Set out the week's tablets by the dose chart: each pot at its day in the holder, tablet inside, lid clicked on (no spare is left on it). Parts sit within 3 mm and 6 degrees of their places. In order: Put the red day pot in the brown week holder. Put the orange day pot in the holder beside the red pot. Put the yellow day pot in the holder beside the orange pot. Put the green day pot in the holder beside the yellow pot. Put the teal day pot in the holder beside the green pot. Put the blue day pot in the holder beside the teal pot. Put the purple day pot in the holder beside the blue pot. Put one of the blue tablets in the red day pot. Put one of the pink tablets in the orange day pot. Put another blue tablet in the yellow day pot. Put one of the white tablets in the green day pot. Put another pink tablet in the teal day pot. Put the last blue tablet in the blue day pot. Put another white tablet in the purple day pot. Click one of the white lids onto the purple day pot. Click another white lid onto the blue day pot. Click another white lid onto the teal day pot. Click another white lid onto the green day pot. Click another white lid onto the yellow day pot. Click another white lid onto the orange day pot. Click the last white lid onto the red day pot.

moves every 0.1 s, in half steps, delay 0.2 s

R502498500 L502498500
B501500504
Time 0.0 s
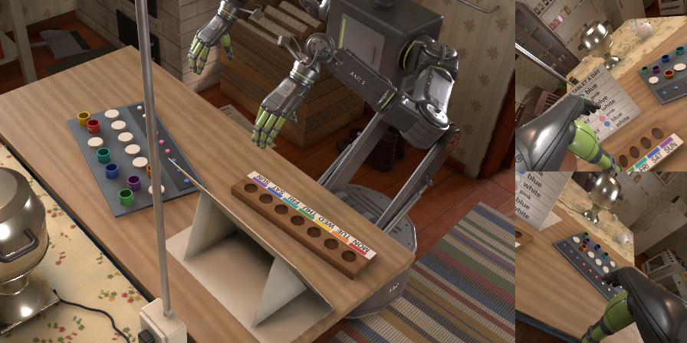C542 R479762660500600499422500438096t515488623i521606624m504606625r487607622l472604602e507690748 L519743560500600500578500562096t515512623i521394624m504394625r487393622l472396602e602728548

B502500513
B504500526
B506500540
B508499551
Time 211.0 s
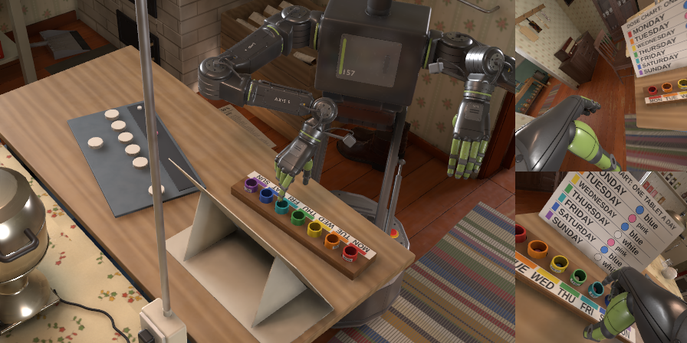C542 R535797564497600498429497429057t515498624i515596625m506544574r490540566l479539560e484742608 L622742539500600500527500596096t515512623i521394624m504394625r487393622l472396602e695731577

R500526498
R502528499
R500526498
R500520498
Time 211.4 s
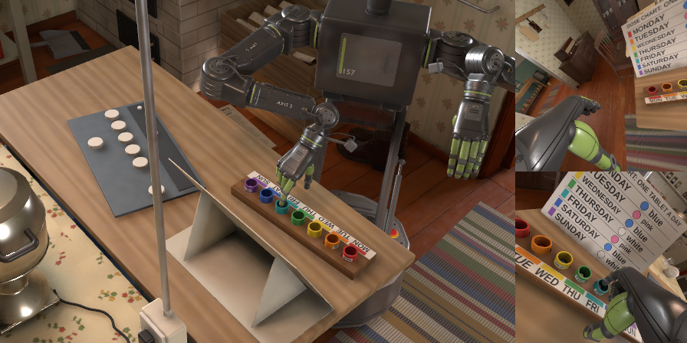C542 R535801564497600498429497429057t515498624i515596625m506544574r490540566l479539560e484743608 L622742539500600500527500596096t515512623i521394624m504394625r487393622l472396602e695731578

R501512496
hold
hold
Ri501500500
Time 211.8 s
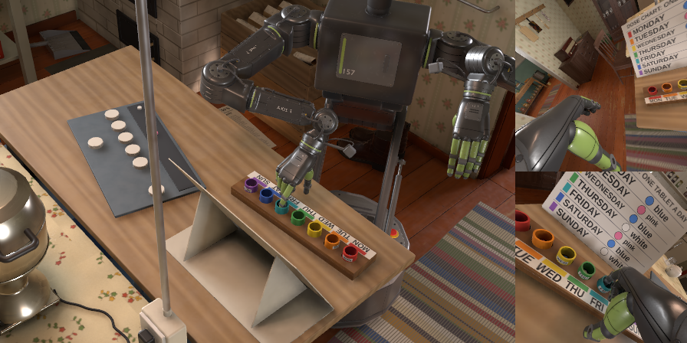C542 R535804564497600498429497429057t515498624i514596625m506544574r490540566l479539560e484744608 L622742539500600500527500596096t515512623i521394624m504394625r487393622l472396602e695731578

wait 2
R502502500
hold
R502502500
R502502500
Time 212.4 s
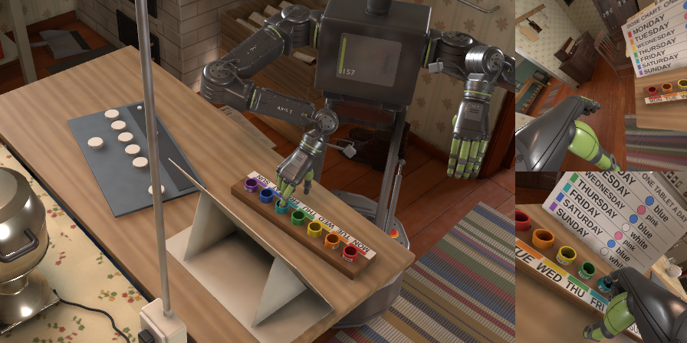C542 R535805565497600498429497429057t515498624i515597625m506544574r490540566l479539560e484744608 L622742539500600500527500596096t515512623i521394624m504394625r487393622l472396602e695731578

Ri500499501
hold
Ri500498501
Ri500498500
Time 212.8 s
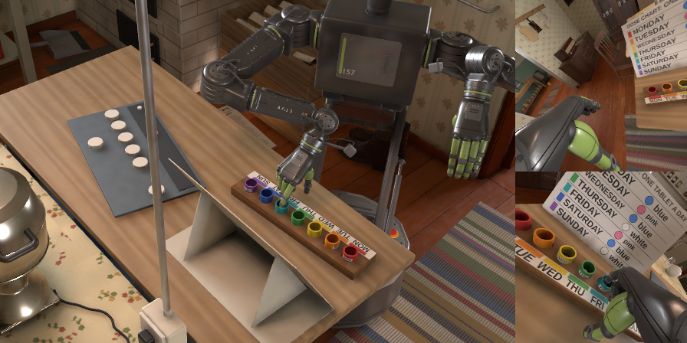C542 R535805565497600498429496429057t515498624i515597626m506544574r490540566l479539560e484745608 L622742539500600500527500596096t515512623i521394624m504394625r487393622l472396602e695731578

hold
R500500498
R502496499
R503490497
R501484496
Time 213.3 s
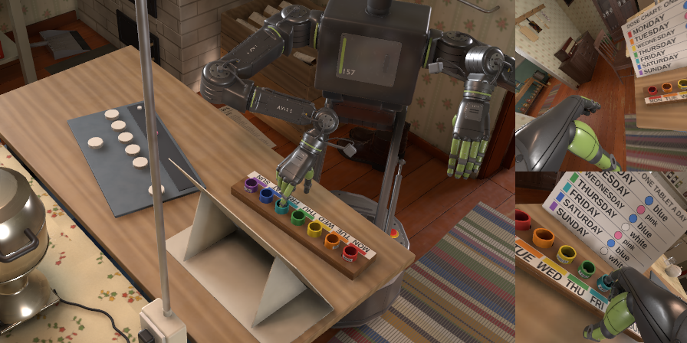C542 R535804565497600498429497429057t515498624i515595626m506544574r490540566l479539560e484744608 L622742539500600500527500596096t515512623i521394624m504394625r487393622l472396602e695731578

R501476496i500501500
R499468498
R486464497
R471464493
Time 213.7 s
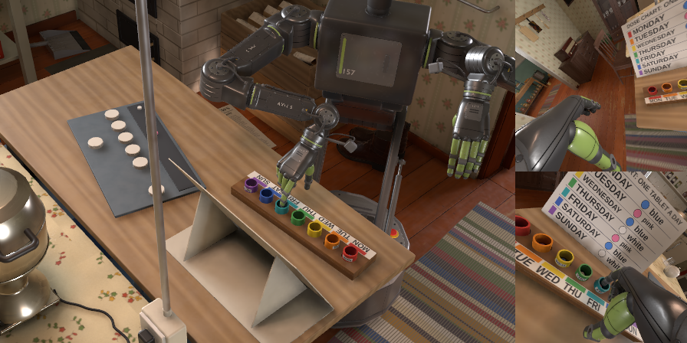C542 R535799565498600498429497429057t515498624i515596626m506544574r490540566l479539560e484742608 L622742539500600500527500596096t515512623i521394624m504394625r487393622l472396602e695731578

R450468487500500502500e459472539
R434476485e452470550
R436482486
R447488489
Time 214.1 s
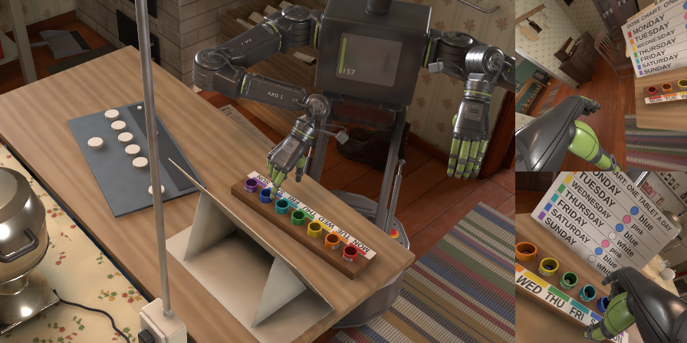C542 R525792563497600497429496429057t515498624i515596626m506544574r490540566l479539560e477736615 L622742539500600500527500596096t515512623i521394624m504394625r487393622l472396602e695731578

R461492490
R475494492
R489496495
hold
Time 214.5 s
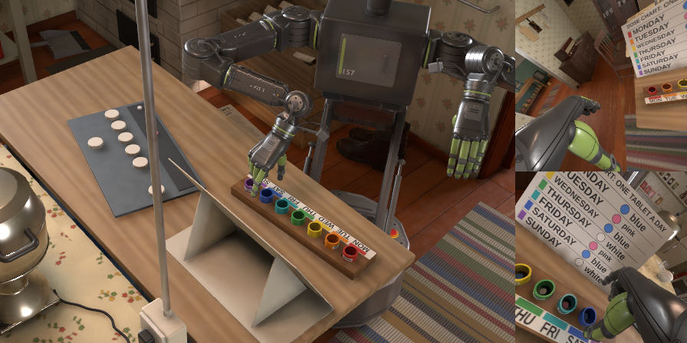C542 R515790562497600497429496429057t515498624i515596626m506544574r490540566l479539560e472735621 L622742539500600500527500596096t515512623i521394624m504394625r487393622l472396602e695731578

hold
hold
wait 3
R492502506
R483502516
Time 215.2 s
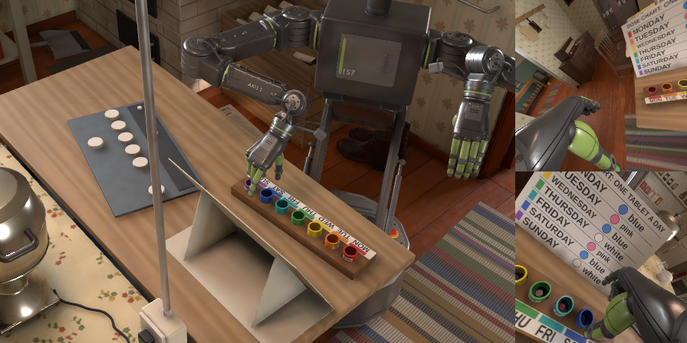C542 R515789562497600497429496429057t515498624i515596626m506544574r490540566l479539560e471735622 L622742539500600500527500596096t515512623i521394624m504394625r487393622l472396602e695731578

R470502528
R462502538
R453502546
R448502551500500498500
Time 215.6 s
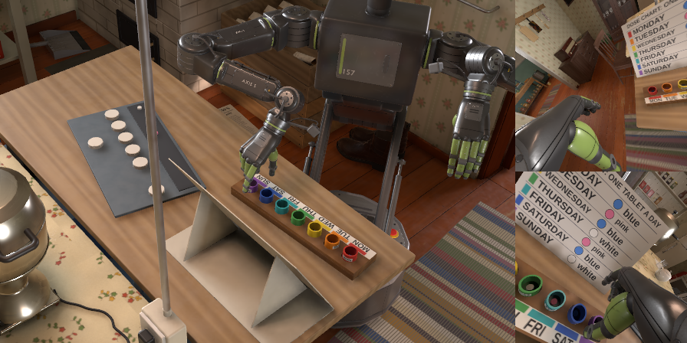C542 R509790568497600497429496429057t515498624i515596626m506544574r490540566l479539560e466735630 L622742539500600500527500596096t515512623i521394624m504394625r487393622l472396602e695731578

R451500547
R459500539
R472500528e482496562
R482502516e489496545
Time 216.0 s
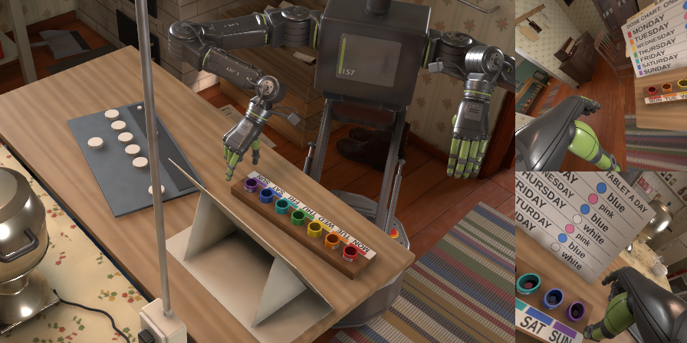C542 R498790579498600497429496429057t515498624i515596626m506544574r490540566l479539560e460736647 L622742539500600500527500596096t515512623i521394624m504394625r487393622l472396602e695731578

R492502506e495498530
Re496500517
hold
hold
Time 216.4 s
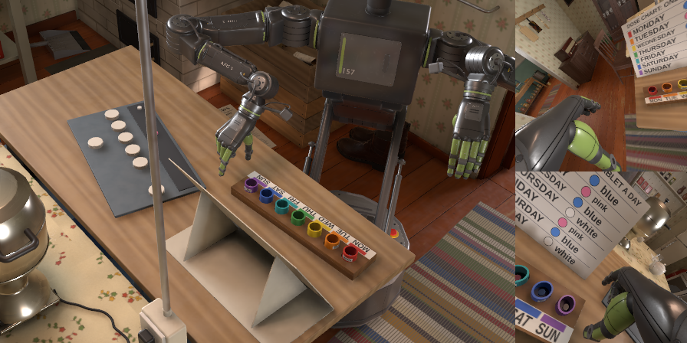C542 R495790581498600497429496429057t515498624i515596626m506544574r490540566l479539560e459735651 L622742539500600500527500596096t515512623i521394624m504394625r487393622l472396602e695731578

hold
hold
R500498498
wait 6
R532506504
R564514510
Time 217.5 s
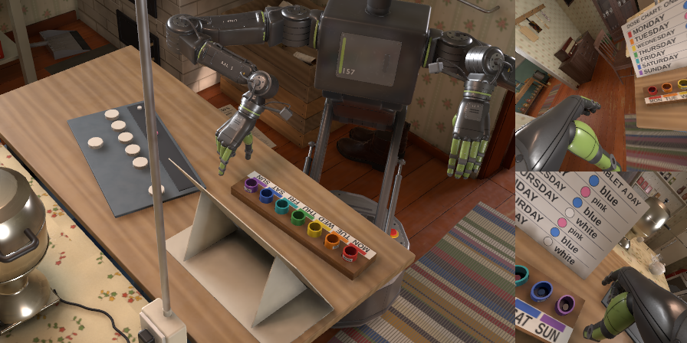C542 R495790581498600497429496429057t515498624i515596626m506544574r490540566l479539560e459735651 L622742539500600500527500596096t515512623i521394624m504394625r487393622l472396602e695731578

R577520513
R573524512e519510443
R556526508
R536524505500500500500
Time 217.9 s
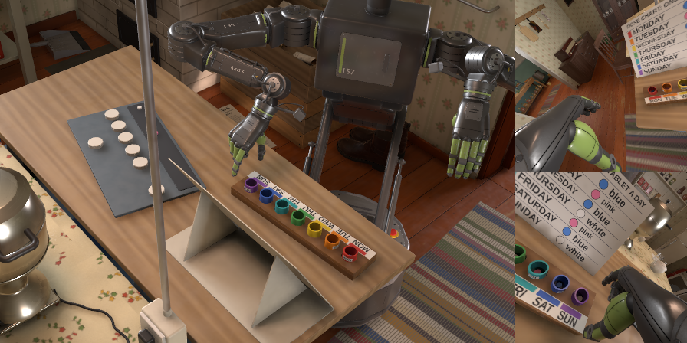C542 R508793584498600497429496429057t515498624i515596626m506544574r490540566l479539560e463737638 L622742539500600500527500596096t515512623i521394624m504394625r487393622l472396602e695731578

R518518502
R506516500
R500520498
R500526498
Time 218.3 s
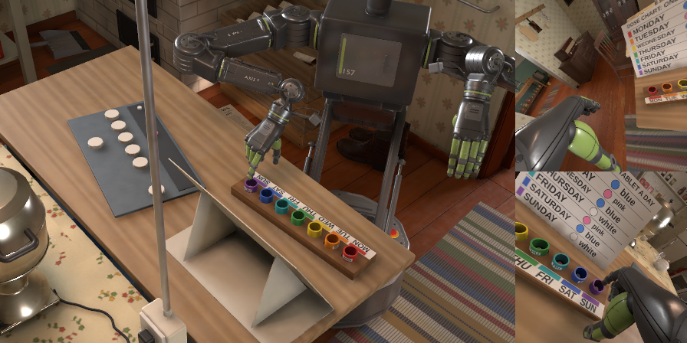C542 R515797585497600497429496430057t515498624i515596626m506544574r490540566l479539560e465740633 L622742539500600500527500596096t515512623i521394624m504394625r487393622l472396602e695731578

R503526497
R503524497
R500518498
R500512498
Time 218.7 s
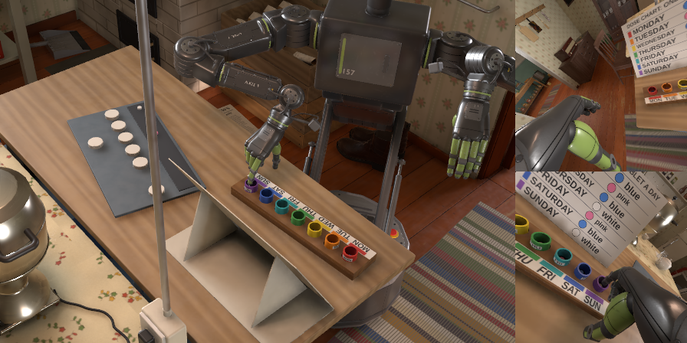C542 R515802585498600497429496430057t515498624i515596626m506544574r490540566l479539560e465743633 L622742539500600500527500596096t515512623i521394624m504394625r487393622l472396602e695731578

R500506498
hold
hold
R503502495
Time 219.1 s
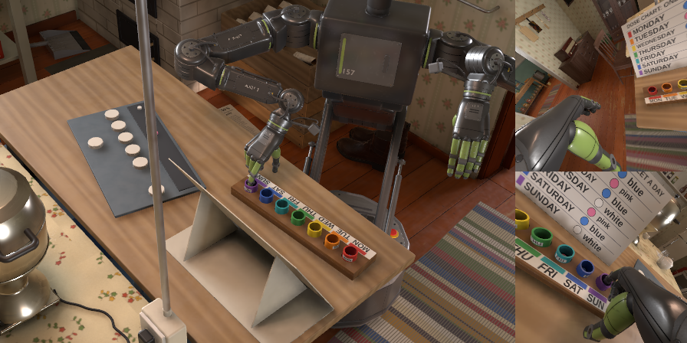C542 R514805585497600497429496429057t515498624i515596626m506544574r490540566l479539560e465744633 L622742539500600500527500596096t515512623i521394624m504394625r487393622l472396602e695731578

R506502493
R506502493
R503502495
Ri500499500
R503500497
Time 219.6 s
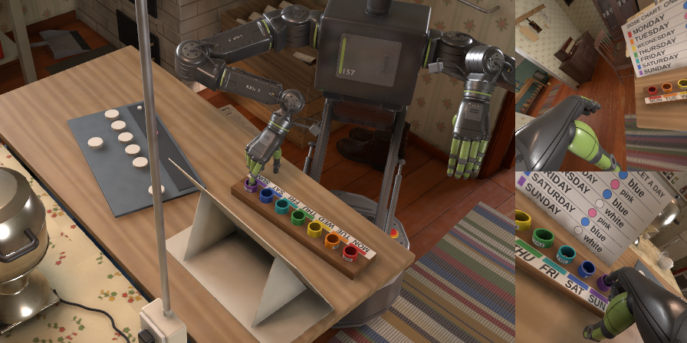C542 R515805585497600497429496429057t515498624i515596626m506544574r490540566l479539560e466744632 L622742539500600500527500596096t515512623i521394624m504394625r487393622l472396602e695731578

hold
hold
R500502498
R500500498
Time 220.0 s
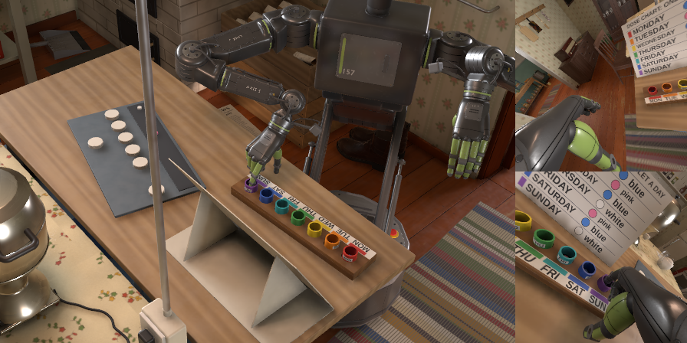C542 R515805584497600497429496429057t515498624i515596625m506544574r490540566l479539560e466744632 L622742539500600500527500596096t515512623i521394624m504394625r487393622l472396602e695731578

R500498498
R500492498
R501488496
R503480497
R502472499e494478509
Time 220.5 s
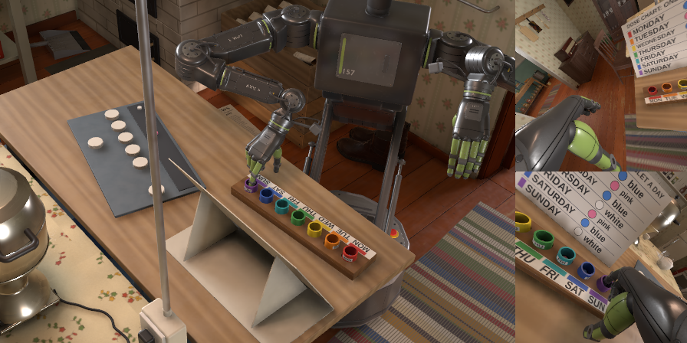C542 R515803584498600497429496429057t515498624i515596625m506544574r490540566l479539560e466743632 L622742539500600500527500596096t515512623i521394624m504394625r487393622l472396602e695731578

R495466497
R479462493
R459464490
R439472489
